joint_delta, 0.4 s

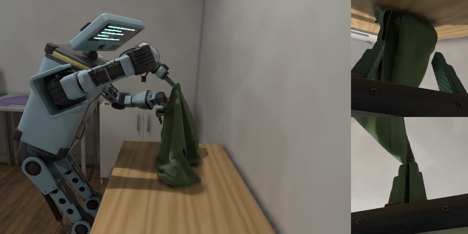R joints 137 12 -90 109 -116 83 -92, 506 50 1172, 75 16 -64, -21 98 0, 3. L joints 46 49 -22 101 103 -68 -58, 496 220 922, 19 -84 -50, 98 22 0, 70. Torso joints 438. Base. Camera 407 -1318 1370, 8 96 -26, 100 -7 6

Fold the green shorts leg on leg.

R500500500501499500500502 L512483468508463500513500 B500500500
